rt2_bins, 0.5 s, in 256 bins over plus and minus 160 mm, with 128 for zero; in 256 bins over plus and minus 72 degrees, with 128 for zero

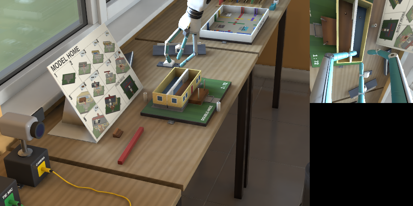R 342 -517 930, 22 -25 -94, 35 -88 32, 43, tips 0 -24 199, 25 15 199, -27 15 200. Base. Camera 1108 1122 1750, -33 -81 -48, -92 40 -4

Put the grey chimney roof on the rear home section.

0 158 46 128 132 104 102 206 128 125 129 126 127 128 130 126 128 128 128 128
